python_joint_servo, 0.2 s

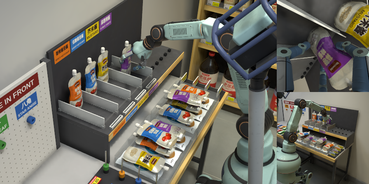R joints 12 7 95 17 29 -23, 601 -94 260, 61 -1 -79, 79 0 61, 69, tips 0 -43 147, 37 22 146, -37 22 146. Torso joints 118. Base. Camera -100 1261 1214, 34 -72 -60, -89 -46 4
arm.servo_j([0.211, 0.125, 1.657, 0.303, 0.514, -0.397])
arm.gripper.move(0.069)
arm.move_thumb(0.000, -0.043, 0.147)
arm.move_index(0.037, 0.022, 0.146)
arm.move_middle(-0.037, 0.022, 0.146)
torso.move(0.118)
base.move(0.000, 0.000, 0.000)

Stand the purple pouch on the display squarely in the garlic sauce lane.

arm.servo_j([0.211, 0.121, 1.667, 0.306, 0.508, -0.402])
arm.gripper.move(0.076)
arm.move_thumb(0.000, -0.044, 0.147)
arm.move_index(0.040, 0.024, 0.146)
arm.move_middle(-0.040, 0.024, 0.146)
